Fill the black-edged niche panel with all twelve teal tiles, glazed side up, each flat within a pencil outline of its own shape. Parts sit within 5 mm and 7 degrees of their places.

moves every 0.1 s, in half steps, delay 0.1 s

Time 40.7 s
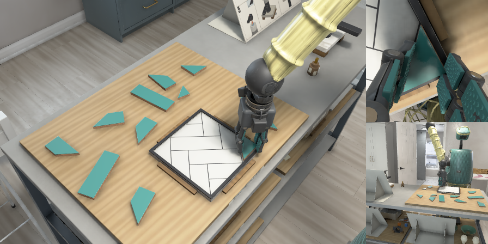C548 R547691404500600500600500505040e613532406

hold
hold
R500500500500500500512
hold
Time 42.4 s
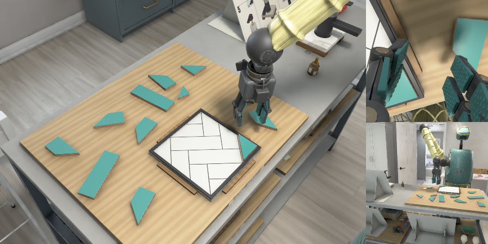C548 R549683425500600500598500520056e631538417

R508518617502476499500e538556557
R508522604503478500500e526552549
R507524589503482500500e517544538
R505520559503488500500
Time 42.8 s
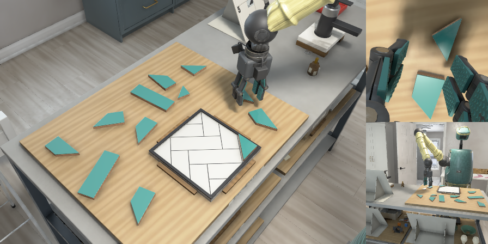C548 R552687450500600499594500535056e641550430

R502514530502494499500
hold
R500502500
hold
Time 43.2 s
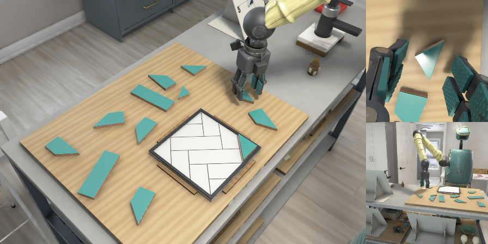C548 R552689456501600500592500539056e642555434

hold
R497512500501502502486
R498522501
R500522500500502500500
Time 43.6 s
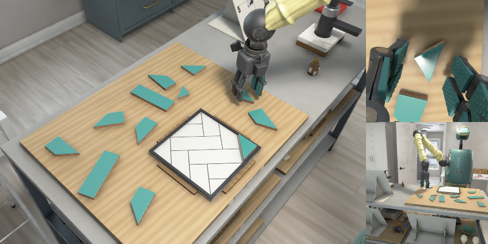C548 R552691456500600500592500539053e641555434

R500514500
hold
hold
hold
R500500500500500500474
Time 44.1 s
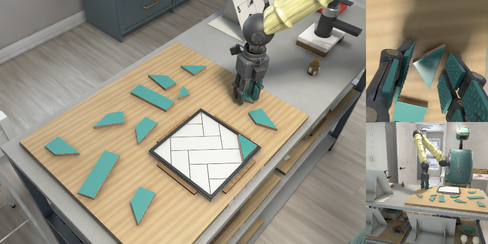C548 R552694456500600500593500538042e639556435

hold
hold
hold
R499492498
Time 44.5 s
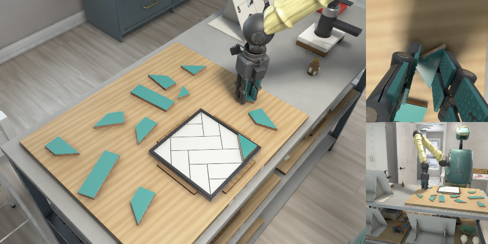C548 R552694456500600500593500538026e639556435

R499480498e513496497
R497464490500502500500e515486490
R493452477500508500500e510472478
R481452450500520500500e488458465
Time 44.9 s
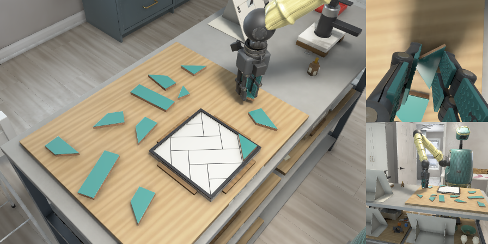C548 R552689455500600500593500536026e641554434

R469464418502532499500e460450453
R460480395502540499500
R457492382499546498500
R457496376497550500500e409446428
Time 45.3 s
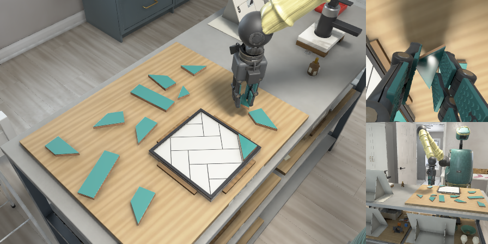C548 R545682436500600501599500512026e633543424

R457500376498550501500e409452422
R457500376500548500500e407456413
R454500373500550500500e408460405
R453502372498550501500
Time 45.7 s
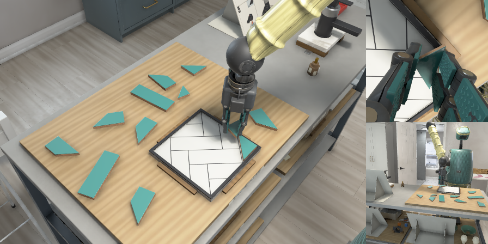C548 R535682409501600501597500475026e612531405

R454508376498550501500
R458514383498546501500e415486404
R462518398498540501500
R472518424497530500500
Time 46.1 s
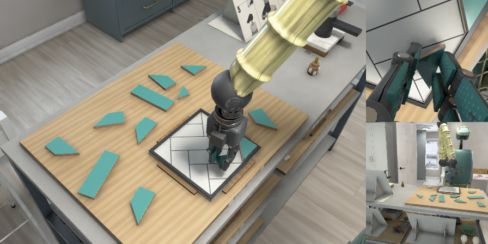C548 R526685383501600501582500443026e591525382

R482512455497518500500
R490508479498510501500
hold
R500500497
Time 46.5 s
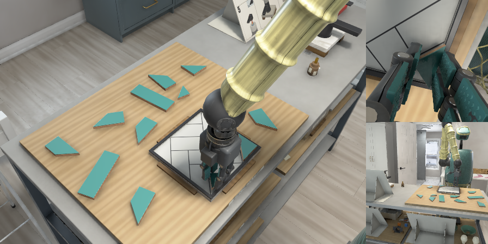C548 R523688375501600501574500433026e582526371

hold
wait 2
R500502497
R500504497
R500508497
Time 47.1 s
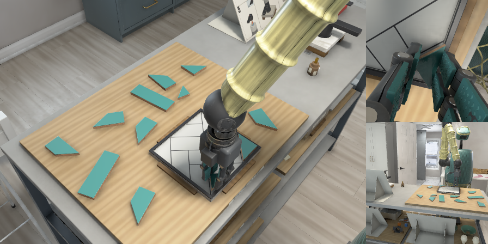C548 R523688374500600500574500433026e582526371

R499508498
R500508500
R500508500
R500508500
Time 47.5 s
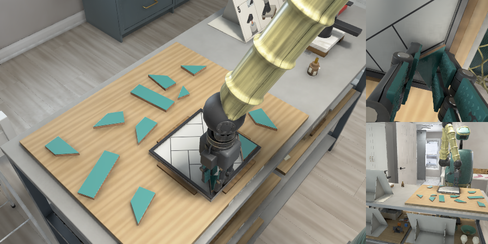C548 R523689374501600500574500433026e581526371

R500506500
R500506500
hold
hold
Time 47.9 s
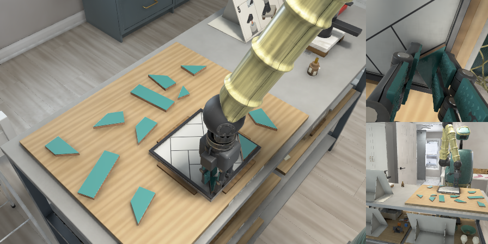C548 R523691374500600500574500433026e579527371

hold
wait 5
R500500500500500500512
hold
hold
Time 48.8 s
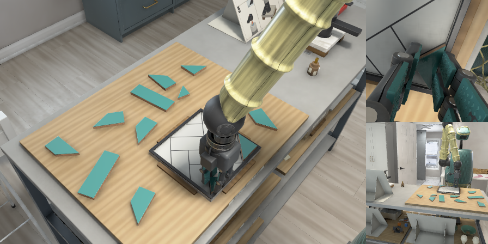C548 R523691374500600500574500433026e579527371

hold
hold
hold
R499490498500498500518
R499480498
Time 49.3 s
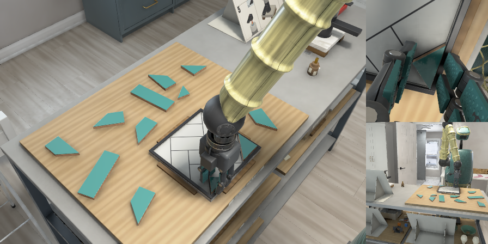C548 R523691374500600500574500433038e579527371

R487472498500498500500
R472468495498494501500
R445474492500488500500
R421484488500484500500
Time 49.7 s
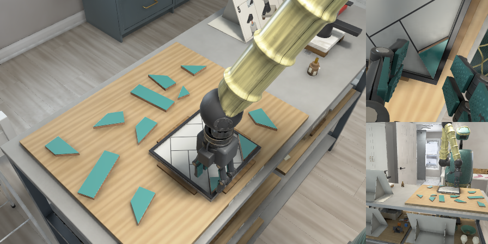C548 R520686373500600500576500435056e583525371

R406494483500480500500e456528514
R399502481500478500500e448536516
R398510482498478501500e441542511
R398516482500480503500e437546509
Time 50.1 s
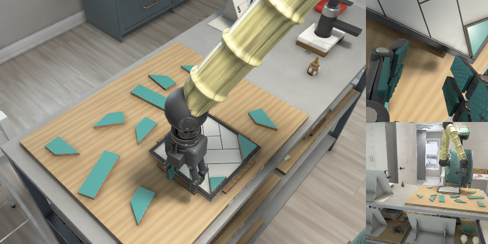C548 R501684370501600500584500446056e574531373

R409520483501482502500
R425524486500484500500
R451522492498488501500
R473516497500494503500
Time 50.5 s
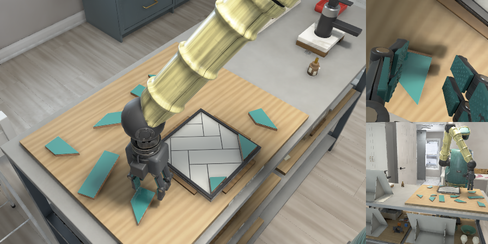C548 R481688367501600500591499459056e561541375

R492506499
hold
hold
hold
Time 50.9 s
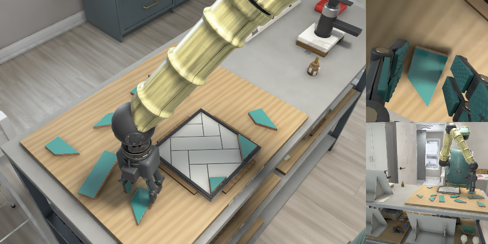C548 R477690366500600500592500461056e558543375

hold
hold
R499504496
R499510493500502500500
R501516492
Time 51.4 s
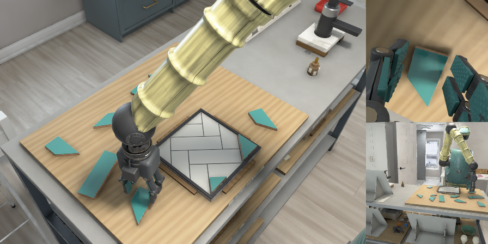C548 R477690366500600500592500461056e558543374

R501518492
R500516494
R500512500
hold
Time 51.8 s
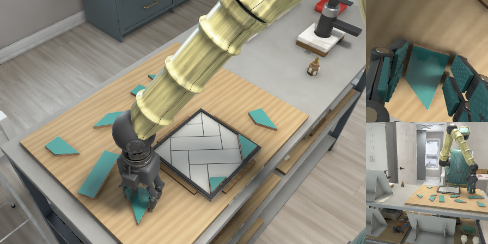C548 R477694364500600500592500460056e555545373

R500502500
hold
hold
R500498500500500500480
hold
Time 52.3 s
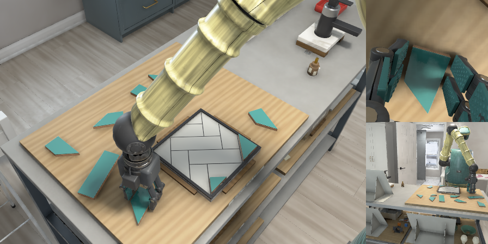C548 R478695365500600500592500460056e555545373

hold
hold
R499498498
R500486500e508496506
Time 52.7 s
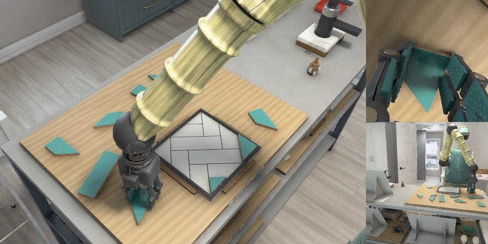C548 R478695365500600500592500460046e555545373

R501472502e518488508
R514456507500496500500e534476513
R529450515500490500500
R554458530500478500500
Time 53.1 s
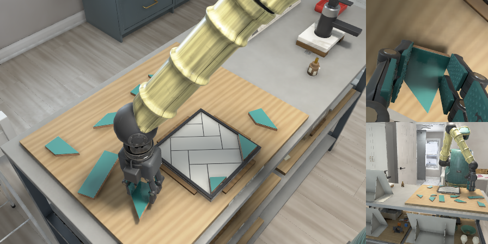C548 R479688366500600500593500462046e559542374

R580474544499470498500
R599494554499464498500e577480568
R604508556500462500500e574488571
R594518551500464500500e564494559
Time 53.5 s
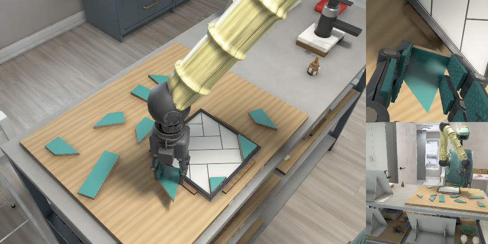C548 R497684376499600500599501485046e574536385

R578518541500470497500e550500546
R550516528500480497500
R526512515502490499500
R511506507502496499500
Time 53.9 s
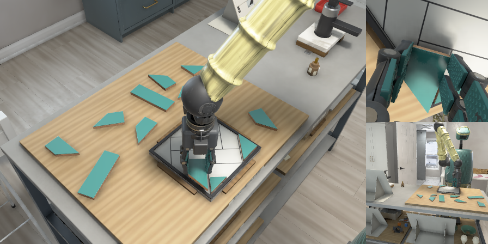C548 R512687384500600500600500504046e586535395

R503500500
hold
hold
hold
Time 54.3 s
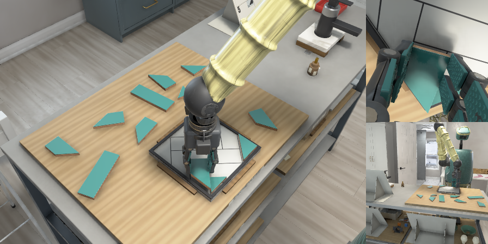C548 R513688384500600500600500505046e586535395

R499502498
R500504497
R500508497
R499510498
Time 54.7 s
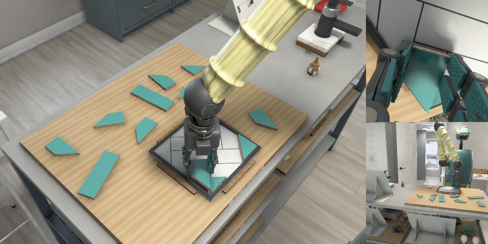C548 R513688384500600500600500505046e585535395

R499510498
R500510500
R502508499
R500506500
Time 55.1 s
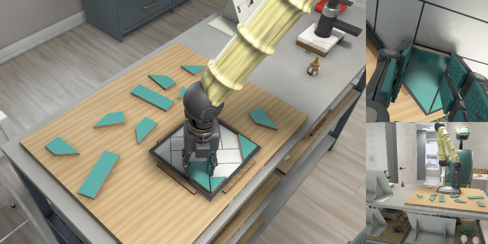C548 R512691384500600500600500505046e583536395

R500502500
hold
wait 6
R499500498500500500510
hold
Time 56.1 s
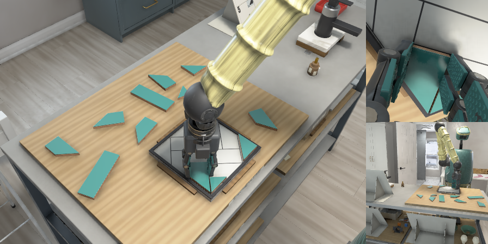C548 R512691384500600500600500505046e583537395

hold
hold
hold
hold
R500490500
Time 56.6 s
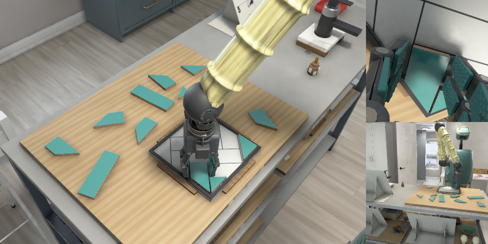C548 R512691384500600500600500505056e582537395

R497480500
R486470499500502500500
R469468498500506500500
R438474498500510500500
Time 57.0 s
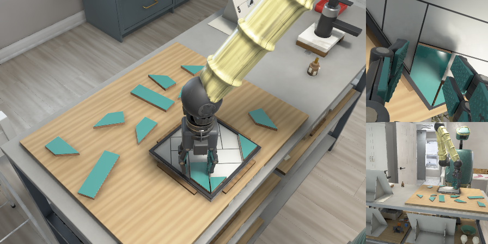C548 R510687384500600500600500504056e585535395

R410482496500516500500e455520491
R390492494500518500500e437532488
R383500495500520500500e426538482
R381502494500522500500e422540480
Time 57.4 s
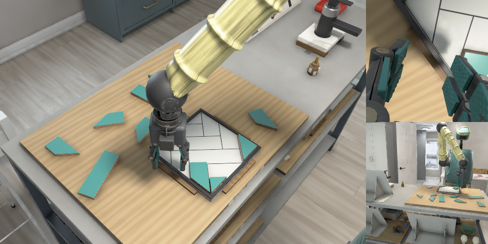C548 R490683383500600500600500492056e576539392

R380502495501522502500e422544477
R380510495500520503500
R381518494500520503500
R394522496501518502500
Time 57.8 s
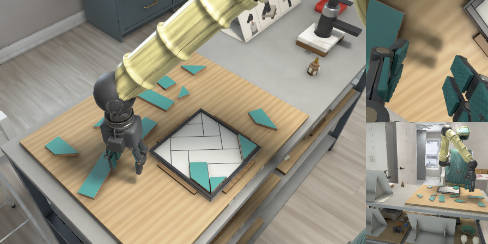C548 R464685382501600500597499476056e559549388

R412524496501516502500
R442522497500510503500
R470518499500506503500e479524500
R489508502e493510504
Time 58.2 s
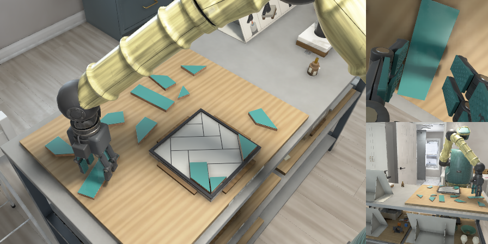C548 R448689381501600499594499467056e545560383

R498502501e500502500
Re502498499
hold
hold
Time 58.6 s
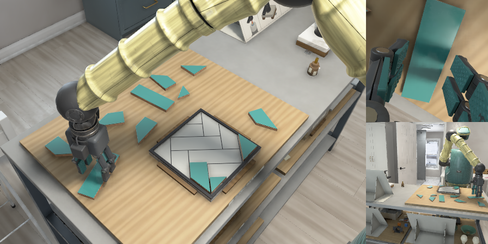C548 R447690381500600500594500466056e544562383

hold
hold
R503500500
hold
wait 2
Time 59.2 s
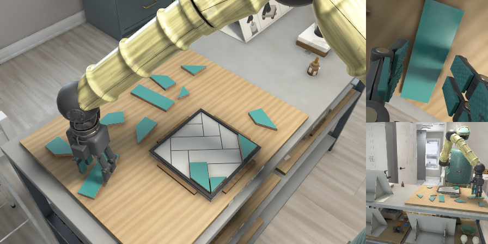C548 R447690381500600500594500466056e545561383

R500512497
R499522496
R499522496502502499500
R499514498
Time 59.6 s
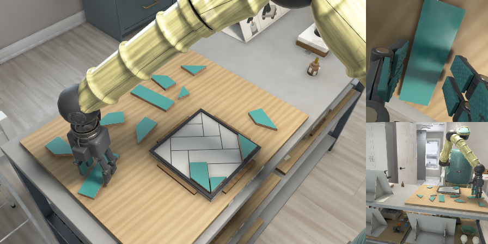C548 R447693380500600500594500466056e544562383

R500506497
hold
hold
hold
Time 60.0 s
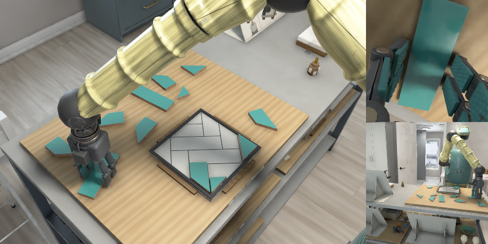C548 R447695380500600500594500465056e542563382

hold
hold
R500498500
hold
hold
hold
R500500500500500500480
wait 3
